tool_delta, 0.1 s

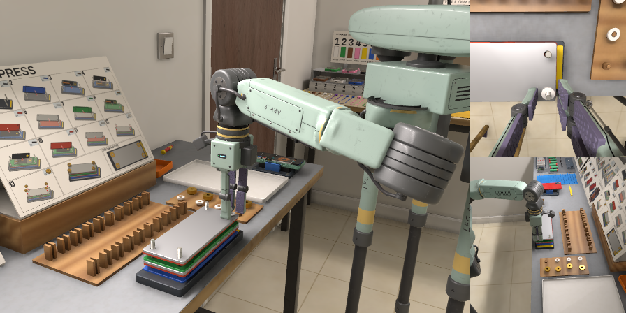R 4 378 835, 0 100 0, 46 0 89, 29. Base. Camera 1306, 1 31 95, 100 -3 0

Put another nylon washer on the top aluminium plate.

R500501486500500500500 B500500500
